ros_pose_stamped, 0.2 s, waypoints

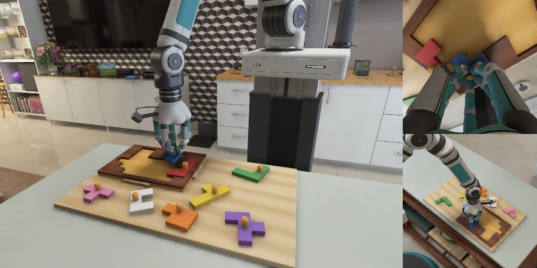R 487 -183 60, 0 0 -100, -99 -12 0, 8, tips 0 -13 146, 12 -4 146, 7 9 146, -7 9 147, -12 -4 147. Camera 1006 219 376, -79 -47 -38, -50 87 -3
pose: {position: {x: 0.4875, y: -0.1830, z: 0.0598}, orientation: {x: -0.747, y: 0.665, z: -0.001, w: 0.001}}
gripper: {position: 0.0082}
thumb: {thumb_x: 0.0000, thumb_y: -0.0129, thumb_z: 0.1462}
index: {index_x: 0.0116, index_y: -0.0039, index_z: 0.1463}
middle: {middle_x: 0.0073, middle_y: 0.0093, middle_z: 0.1463}
ring: {ring_x: -0.0068, ring_y: 0.0094, ring_z: 0.1466}
little: {little_x: -0.0117, little_y: -0.0038, little_z: 0.1466}

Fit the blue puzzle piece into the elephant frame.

pose: {position: {x: 0.4853, y: -0.1818, z: 0.0560}, orientation: {x: -0.738, y: 0.675, z: 0.002, w: 0.004}}
gripper: {position: 0.0000}
thumb: {thumb_x: 0.0000, thumb_y: -0.0002, thumb_z: 0.1389}
index: {index_x: -0.0056, index_y: 0.0018, index_z: 0.1347}
middle: {middle_x: -0.0034, middle_y: -0.0054, middle_z: 0.1346}
ring: {ring_x: 0.0041, ring_y: -0.0054, ring_z: 0.1348}
little: {little_x: 0.0062, little_y: 0.0019, little_z: 0.1347}
